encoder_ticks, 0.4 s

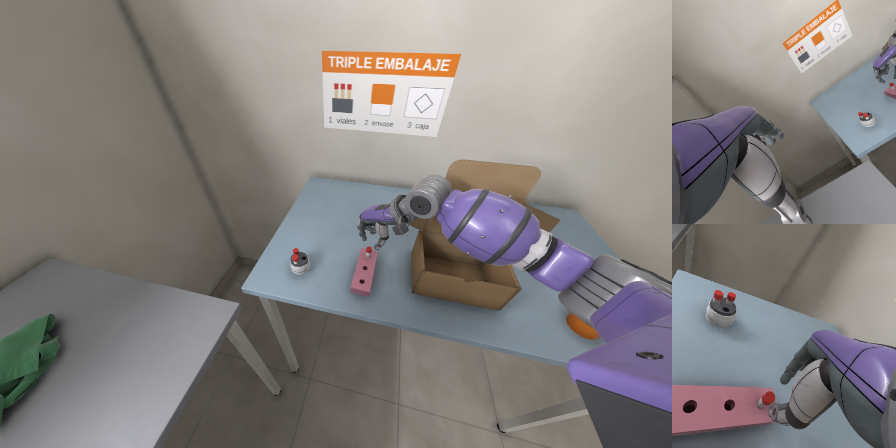R joints 54 54 -39 102 59 -60 6, 518 -240 81, 0 0 -100, 89 46 0, 16, tips 15 25 124, 15 69 125, 6 43 74, -10 40 66. L joints 71 111 -40 121 123 -45 -19, 389 347 353, 22 -12 -97, -84 48 -26, 96, tips 15 12 123, 21 -106 124, 4 -106 125, -13 -107 122. Torso joints 483. Base. Camera 139 -24 530, 71 -22 -67, -29 -96 0
2660,2666,1605,3214,2716,1365,2114,16,15,25,124,15,69,125,6,43,74,-10,40,66,2860,3313,1597,3428,3445,1535,1837,96,15,12,123,21,-106,124,4,-106,125,-13,-107,122,483,0,0,2048

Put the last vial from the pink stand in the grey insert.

2656,2664,1587,3213,2703,1384,2121,11,15,28,124,15,65,125,6,43,74,-10,41,65,2860,3314,1599,3428,3446,1534,1837,96,15,12,123,21,-106,124,4,-106,125,-13,-107,122,482,0,0,2048
